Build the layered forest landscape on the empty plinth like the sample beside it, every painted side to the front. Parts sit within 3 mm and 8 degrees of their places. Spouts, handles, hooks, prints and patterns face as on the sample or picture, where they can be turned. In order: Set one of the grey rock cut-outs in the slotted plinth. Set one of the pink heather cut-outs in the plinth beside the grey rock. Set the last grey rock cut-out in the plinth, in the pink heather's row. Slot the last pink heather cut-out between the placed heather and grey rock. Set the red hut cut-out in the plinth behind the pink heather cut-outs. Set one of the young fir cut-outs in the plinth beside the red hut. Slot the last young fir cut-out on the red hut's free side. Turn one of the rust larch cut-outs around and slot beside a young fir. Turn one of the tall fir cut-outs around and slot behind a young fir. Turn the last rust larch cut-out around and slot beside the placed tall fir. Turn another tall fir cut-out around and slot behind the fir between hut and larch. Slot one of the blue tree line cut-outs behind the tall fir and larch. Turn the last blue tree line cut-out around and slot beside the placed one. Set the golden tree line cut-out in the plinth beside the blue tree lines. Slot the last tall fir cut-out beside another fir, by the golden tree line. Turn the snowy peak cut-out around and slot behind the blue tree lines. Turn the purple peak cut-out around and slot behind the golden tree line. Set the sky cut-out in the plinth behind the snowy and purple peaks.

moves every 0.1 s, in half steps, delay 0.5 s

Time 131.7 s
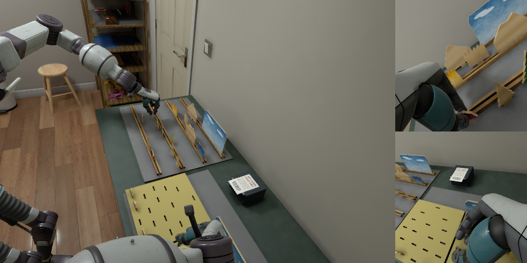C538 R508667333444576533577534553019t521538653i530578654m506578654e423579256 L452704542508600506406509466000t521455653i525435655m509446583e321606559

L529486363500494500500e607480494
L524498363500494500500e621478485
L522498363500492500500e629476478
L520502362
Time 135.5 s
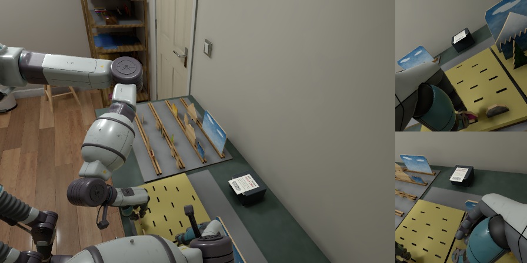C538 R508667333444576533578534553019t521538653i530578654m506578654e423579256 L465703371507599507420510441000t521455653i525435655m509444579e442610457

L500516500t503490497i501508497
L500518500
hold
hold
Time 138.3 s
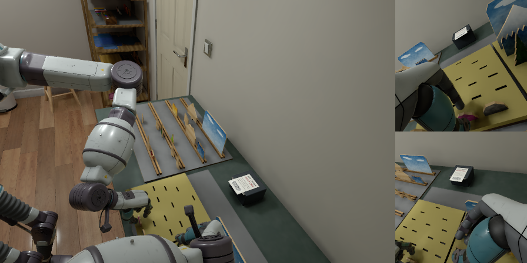C538 R508667333444576533578534553019t521538653i530578654m506578654e423579256 L465707372508599507422511439008t521462653i523421655m509446593e442612456

L498498635506502505500e461474617
L498500641508502504500e454470621
L498498641508502506500e447470617
L496500642508502506500e439472613
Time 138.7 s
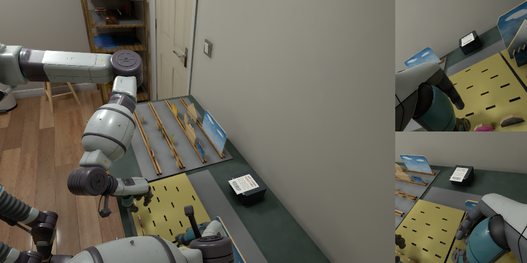C538 R508667333444576533577534553019t521538653i530578654m506578654e423579256 L465695378508599508421511439008t521462653i523421655m509446593e441604464

L495500640508504504500e431474614
L498500641508504504500e425474607
L498502641508502504500e420476605
L499500632506502505500e418482593
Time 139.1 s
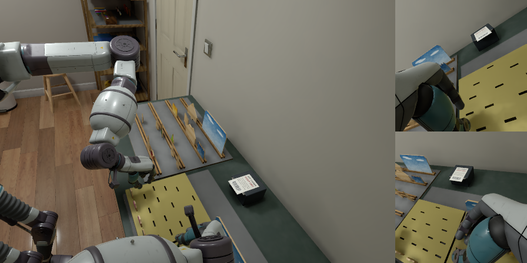C538 R508667333444576533578534553019t521538653i530578654m506578654e423579256 L465694404506599512420511441008t521462653i523421655m509446593e434598487

L497502616506502505500
L498506589505502503500e433518567
L497518558e454534546
L499522530e477530522
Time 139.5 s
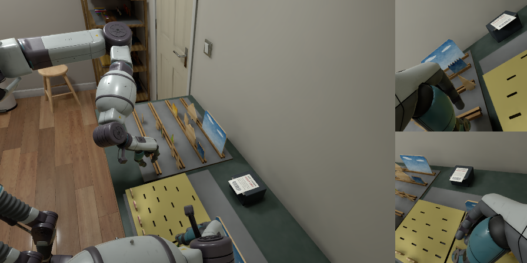C538 R508667333444576533578534553019t521538653i530578654m506578654e423579255 L464694433502599517418511444008t521462653i523421655m509446593e420593510

L502516512502500499500
L501510502
hold
hold
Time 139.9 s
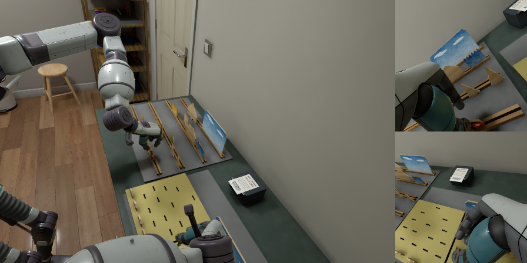C538 R508667333444576533578534553019t521538653i530578654m506578654e423579256 L463694457500598520417511445008t521462653i523421655m509446593e404591527

hold
L501516502
L503530501
L501542502
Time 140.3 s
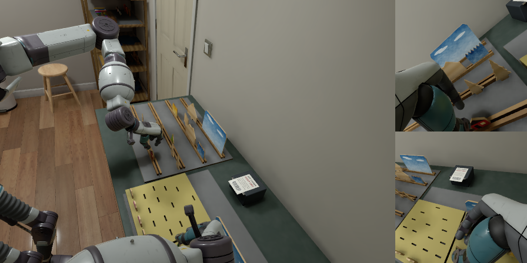C538 R508667333444576533578534553019t521538653i530578654m506578654e423579255 L463698461500598521417512446008t521462653i523421655m509446593e401595530

L501542502e508520493
L500536500e508514493
L500524500
L500512500
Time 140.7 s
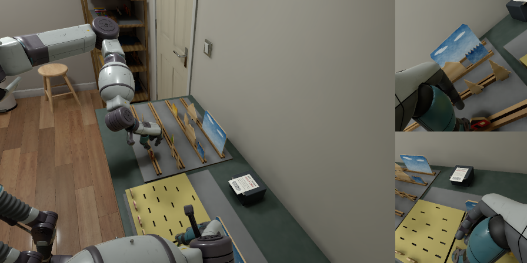C538 R508667333444576533578534553019t521538653i530578654m506578654e423579256 L463699461500598521417512446008t521462653i523421655m509446593e402596530

L500504500
hold
hold
Lt500499500i500501500
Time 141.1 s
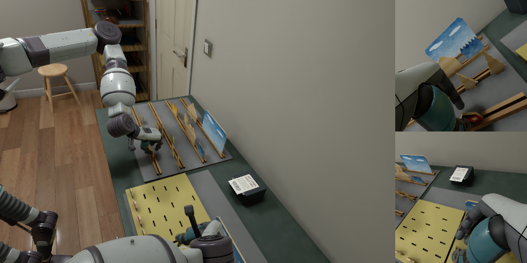C538 R508667333444576533578534553019t521538653i530578654m506578654e423578256 L463707461500598521417512446008t521462653i523421655m509446593e403600529

Lt500496500i501504500
Lt500496500
Lt500496500i501504500
Lt500496500i500504500
Lt500496500i500504500
Lt500496500i500504500
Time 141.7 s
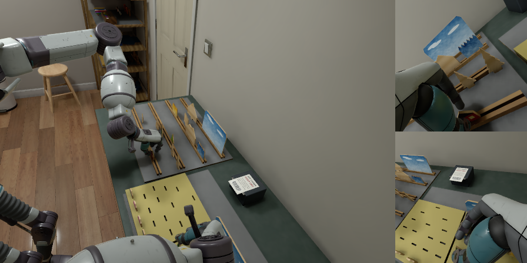C538 R508667333444576533578534553019t521538653i530578654m506578654e423579256 L463708461500598521417512446008t521462653i523421655m509446593e404601528

Lt499496500i500504500
Lt500496500i501504500
Lt500501500i500502500
Lt500497499i500503499m500500499
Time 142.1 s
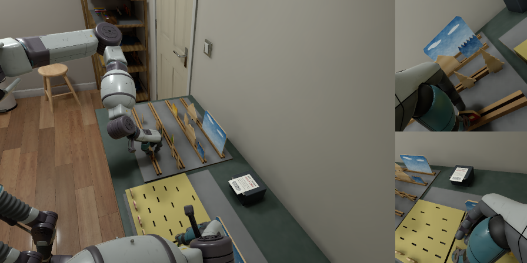C538 R508667333444576533578534553019t521538653i530578654m506578654e423579256 L463708461500598521417512446001t522457653i524426655m509446593e404601528

Lt501493497i501506497m500500497
Lt501490497i501508497m500501496
L500494500m500500496
L500484500t501492498m500500496
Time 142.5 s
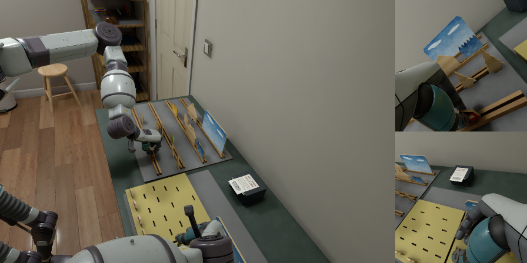C538 R508667333444576533578534553019t521538653i530578654m506578654e423579256 L463708461500598521417512446000t521453653i524430655m509446593e404601528

L501462497m500500496
L501444491m500500496e495470504
L503432470e510462491
L504434446m500500496e529466472
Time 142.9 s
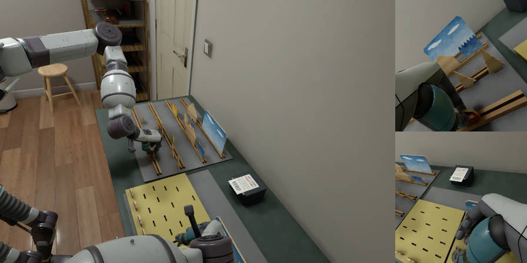C538 R508667333444576533578534553019t521538653i530578654m506578654e423579256 L463708461500598521417512446000t522452653i525431654m509446590e404601528

L511452413e558480444
L513474389m500500497e579494419
L514492370m500499498e592506398
L516498363e590514386
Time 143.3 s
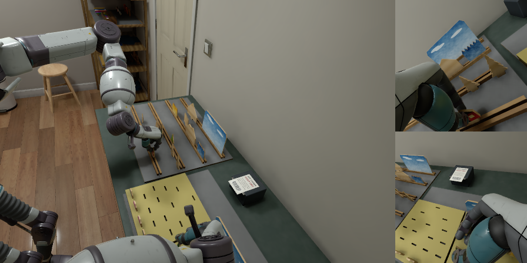C538 R508667333444576533577534553019t521538653i530578654m506578654e423579256 L464702461500598521417512446000t522452653i525431655m509446585e402598529

L515500361500498500500m500498498e584518380
L513502362e575520378
L513500362e566522377
L514500364e556522378
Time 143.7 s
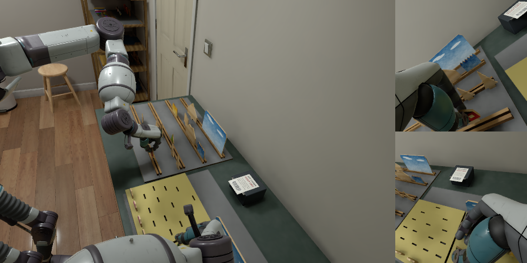C538 R508667333444576533577534553019t521538653i530578654m506578654e423579256 L465692445500598521417512446000t522452653i525431655m509446581e412593520

L515498374e547496376
L513502387e538478379
L509508415e526488408
L505518444498498501500e515508441
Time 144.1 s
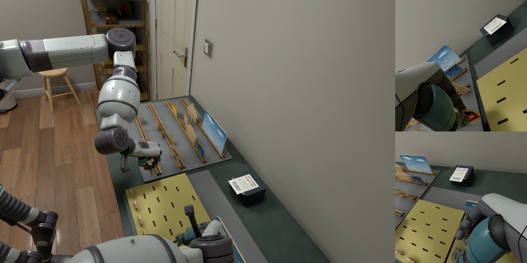C538 R508667333444576533577535553019t521538653i530578654m506578654e423579256 L468691417500598521417512445000t522452653i525431655m509444578e429597496

L502532474
L501538491
L500534500
L500522500
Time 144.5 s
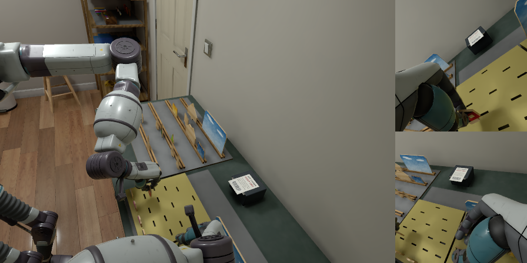C538 R508667333444576533577535553019t521538653i530578654m506578654e423579256 L471692392500598521417512445000t522452653i525431655m509444578e440597470

L502508499
hold
hold
hold
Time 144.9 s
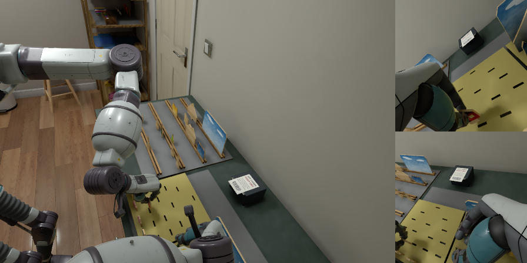C538 R508667333444576533578534553019t521538653i530578654m506578654e423579255 L471697384499598521418511444000t522452653i525431655m509444578e442600462

L496506501503500495500
L496514501504500492500
L496516501502500493500
L501512502
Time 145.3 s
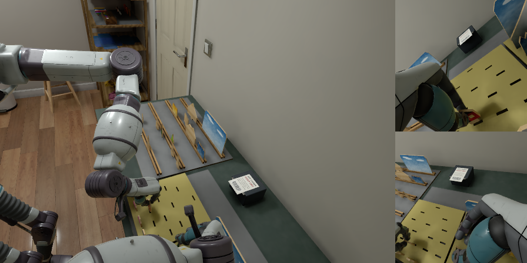C538 R508667333444576533578534553019t521538653i530578654m506578654e423579255 L472700384499598521418511444000t522452653i525431655m509444578e442602461

L500512500
L500514500e500502494
L500516500
L500516500
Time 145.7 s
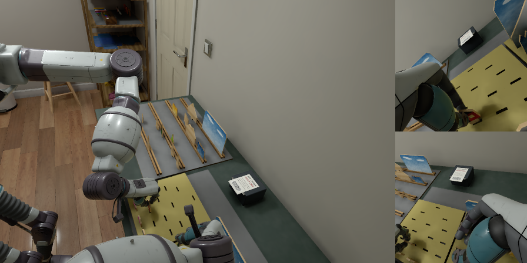C538 R508667333444576533577534553019t521538653i530578654m506578654e423579255 L471701384503597522418515444000t522452653i525431655m509444578e442603460

L498514501
hold
hold
hold
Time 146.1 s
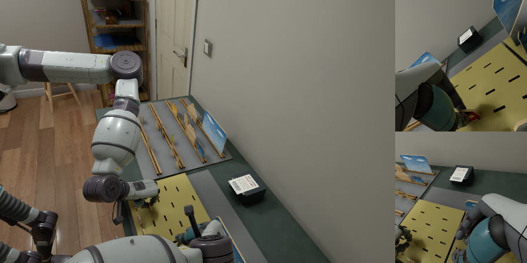C538 R508667333444576533577535553019t521538653i530578654m506578654e423579255 L471704384503598522419515444000t522452653i525431655m509444578e442605460

Lt501495498i501506498
Lt500498499i500502499
Lt500501500i500499500
hold
Lt500501500i500499500
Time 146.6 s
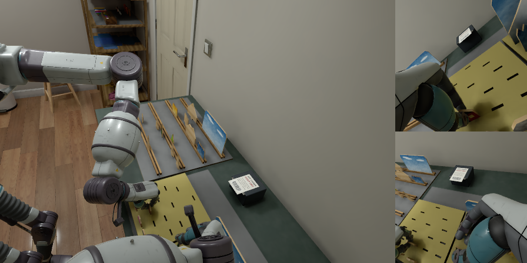C538 R508667333444576533578534553019t521538653i530578654m506578654e423579256 L471706384503597522419515444000t522452653i525431655m509444578e442606459

Lt500501500i500499500
Lt500503500i499497500
Lt500507500i499493500m500502503
Lt500507500m500500505
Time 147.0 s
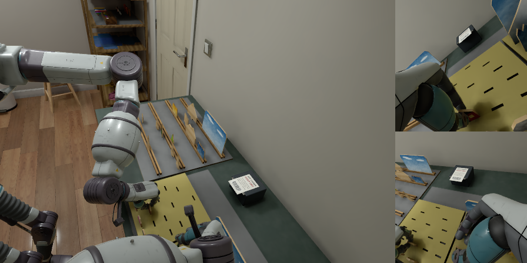C538 R508667333444576533578534553019t521538653i530578654m506578654e423579256 L471706384503597522419515444000t521453653i524430655m509444578e442606459

Lm500501506
Lt500503500i500498500m500503507
Lm500501508
hold
L500494500m499498504
L500482500m499500503
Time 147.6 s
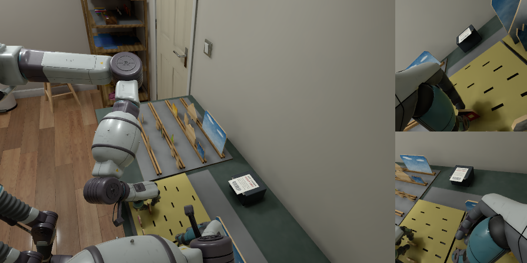C538 R508667333444576533578534553019t521538653i530578654m506578654e423579256 L471706384503597522419515444005t521459653i524424655m509445581e442606459

L501458502m500500502
L501436510e497456518
L502426533500502500500e491444538
L500434561501504502500e483444566
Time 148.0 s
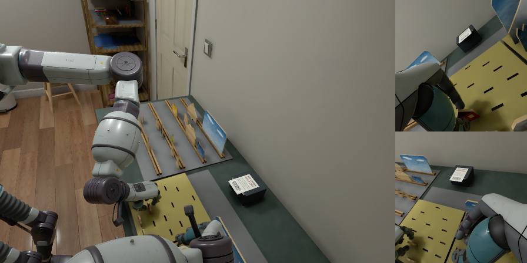C538 R508667333444576533578534553019t521538653i530578654m506578654e423579256 L471706384503597522419515444007t521462653i524422655m509446590e442606459

L501456596501506502500e470454599
L500480626501508502500e457462624
L498494647501510502500e443468639
L493500653499510503500e430474645
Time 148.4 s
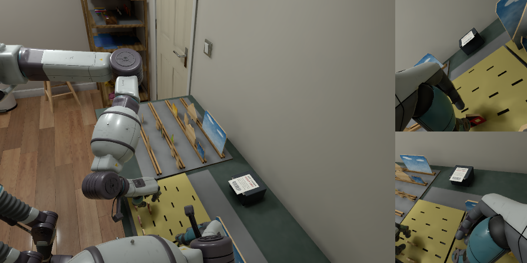C538 R508667333444576533577534553019t521538653i530578654m506578654e423579256 L471699385504598522419516444008t521462653i524422655m509446593e442601461

L489500654498510501500e416476648
L484500652500510500500e406478642
L482498650501510502500e396480631
L479500647501508502500e387484628
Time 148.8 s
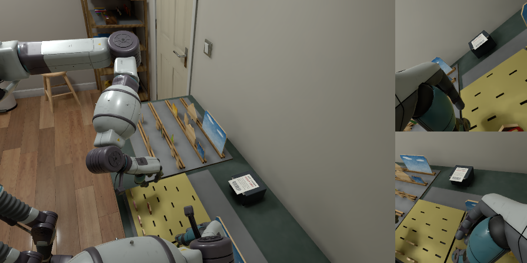C538 R508667333444576533578534553019t521538653i530578654m506578654e423578256 L472689402504597522416515448008t521462653i524422655m509446593e436591479

L476498646500508500500e376490620
L470502646501510502500e362504616
L469498644501510502500e353504607
L465498643500510500500e343510595
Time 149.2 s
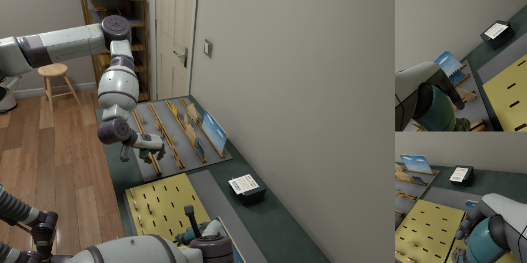C538 R508667333444576533578534553019t521538653i530578654m506578654e423579255 L470689433505598521412514454008t521462653i524422655m509446593e420586509

L458504639500510500500e333526588
L457500637500510500500e325534576
L453502632501510502500e320546562
L454498628500510500500e319560546
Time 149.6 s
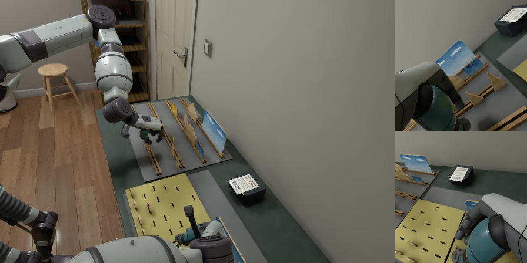C538 R508667333444576533577535553019t521538653i530578654m506578654e423579255 L465689463505598521409513460008t521462653i524422655m509446593e395584534

L450500622500508500500
L450502616500508500500
L449504610500508500500
L448508608501508502500
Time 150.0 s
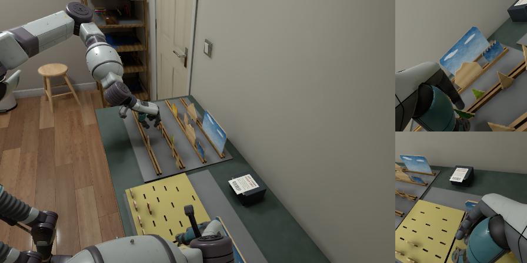C538 R508667333444576533578534553019t521538653i530578654m506578654e423579256 L457689491506598521406513467008t521462653i524422655m509446593e362588552

L453520590501506502500e401524491
L466534565500506500500e446492494
L481540539e479480498
L487538525e494488500
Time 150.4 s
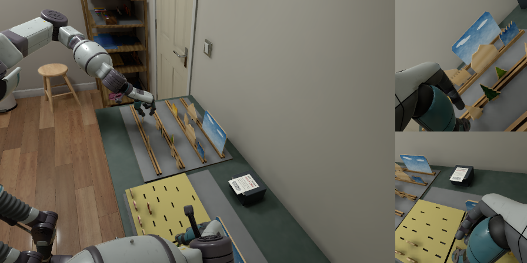C538 R508667333444576533578534553019t521538653i530578654m506578654e423579256 L447689516507598520404512473008t521462653i524422655m509446593e326602559

L498516507
hold
hold
hold
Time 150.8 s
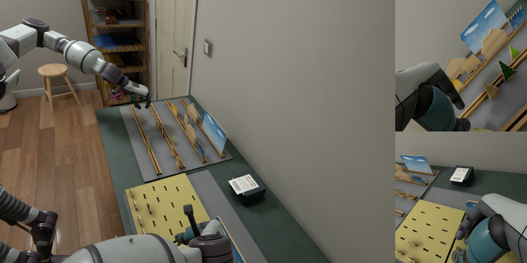C538 R508666333444576533578534553019t521538653i530578654m506578654e423578256 L439691533508598519403512478008t521462653i524422655m509446593e305609557

hold
L502500499500496500500
L501502497500494500500
L503516495500492500500
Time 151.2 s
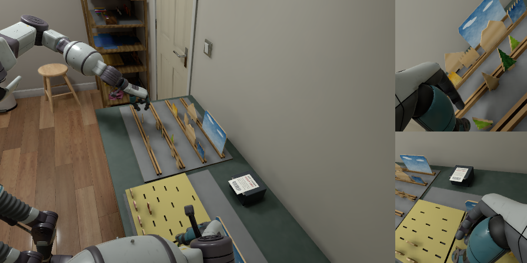C538 R508667333444576533578534553019t521538653i530578654m506578654e423579256 L437697536507598519403512479008t521462653i524422655m509446593e304608557

L503534495500492500500
L501548497
L500550500
L500540500
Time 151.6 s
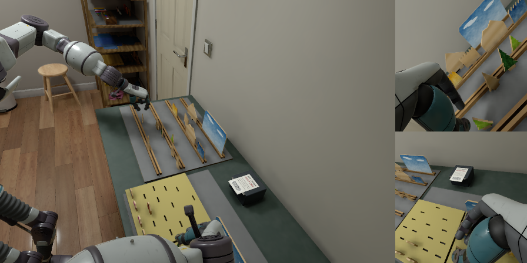C538 R508667333444576533578534553019t521538653i530578654m506578654e423579256 L437696536507598520403512477008t521462653i524422655m509446593e305608557

L500528500
hold
L500504500
hold
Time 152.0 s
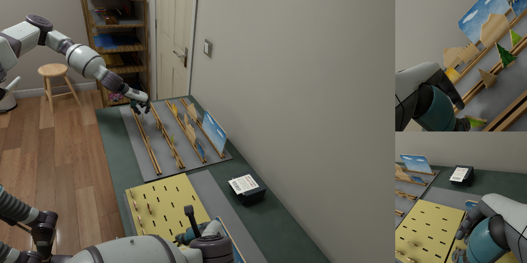C538 R508667333444576533578534553019t521538653i530578654m506578654e423579256 L438703535506598520404512473008t521462653i524422655m509446593e309607558

hold
Lt500498500i500503500
Lt500496500i500504500
Li500504500
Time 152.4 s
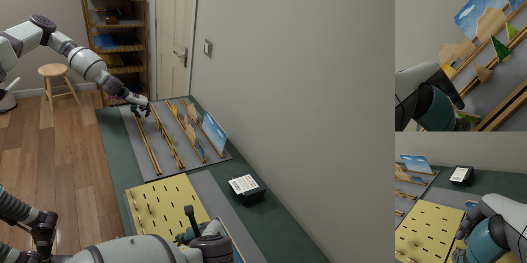C538 R508667333444576533578534553019t521538653i530578654m506578654e423579256 L438708535506598520404512473008t521462653i524422655m509446593e313607558

Lt500497500i500504500
Lt500497500i500504500
Lt500497500i500505500
Lt500497500i501505500
Lt500497500i501505500
Lt500497500i501505500
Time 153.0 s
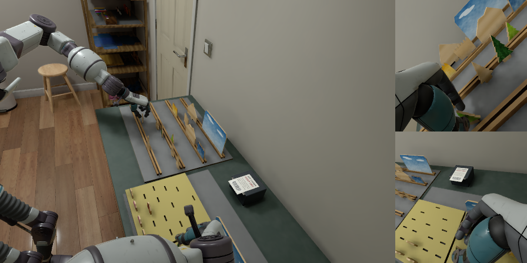C538 R508667333444576533578534553019t521538653i530578654m506578654e423579256 L438708535506598520404512473003t521459653i524425655m509446593e313607558

Lt500499500i500502499
Lt500497499i500505498m500500499
Lt501493498i501507497m500501496
L500498500t501491497i501508497
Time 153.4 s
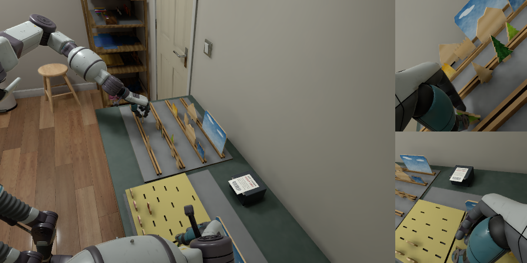C538 R508667333444576533578534553019t521538653i530578654m506578654e423579256 L438708535506598520404512473000t521456653i524431655m509446593e313607558

L500490500t501491497i501509497m500500496
L501472497m500500496
L503448495m500500496
L510426484500498500500m500500496
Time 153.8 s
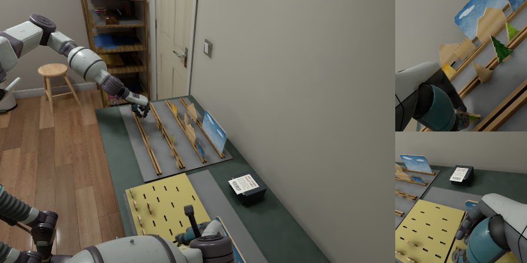C538 R508667333444576533578534553019t521538653i530578654m506578654e423579256 L438708535506598520404512473000t521455653i525433655m509446593e313607558

L518410465
L533410437501496502500m500500496
L545418410501494502500
L554438391501490502500m500499497
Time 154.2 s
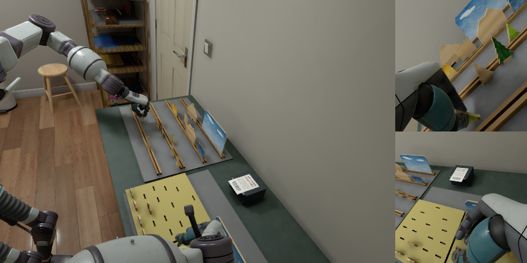C538 R508667333444576533577534553019t521538653i530578654m506578654e423579256 L438706535506598520404512473000t521454653i525433655m509446587e311607558

L555462382500490500500
L554484376502490499500
L548496372502492499500m500499498e661478479
L543500369500492500500
